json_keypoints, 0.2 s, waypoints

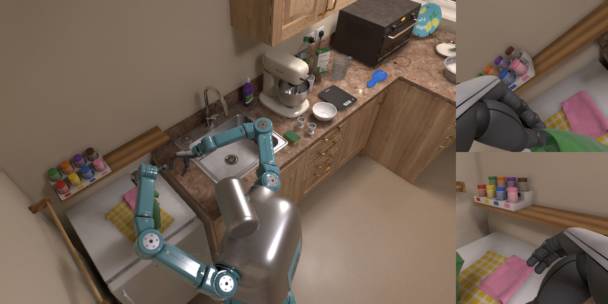R 547 -219 1093, 16 66 -74, 99 -15 9, 60, tips 15 10 125, 21 84 126, 4 84 126. L 589 -14 1208, 5 -1 -100, -98 19 -5, 0, tips 14 -40 125, 21 -52 126, 4 -51 126. Base. Camera -193 579 2399, 32 -58 -75, -91 -41 -6
{"right": {"points": [527.6, -297.7, 1181.3, 507.7, -213.0, 1089.6, 586.2, -224.7, 1096.4], "thumb": [15.0, 9.6, 124.8], "index": [21.2, 84.4, 125.6], "middle": [4.1, 84.3, 125.5]}, "left": {"points": [582.8, -12.8, 1328.0, 579.1, -11.9, 1207.7, 598.7, -15.8, 1208.7], "thumb": [13.9, -39.8, 125.3], "index": [20.7, -52.2, 126.1], "middle": [4.4, -50.6, 125.8]}, "base": [0.0, 0.0, 0.000]}

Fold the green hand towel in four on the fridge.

{"right": {"points": [529.4, -291.3, 1183.8, 516.3, -198.4, 1099.0, 593.7, -218.7, 1102.5], "thumb": [15.1, 9.4, 124.7], "index": [21.2, 84.6, 125.6], "middle": [4.1, 84.5, 125.6]}, "left": {"points": [590.4, -8.5, 1335.2, 586.6, -8.0, 1214.8, 606.5, -9.5, 1215.9], "thumb": [17.0, -64.3, 115.6], "index": [19.5, -35.8, 119.0], "middle": [4.8, -42.6, 121.6]}, "base": [0.1, 0.0, 0.000]}
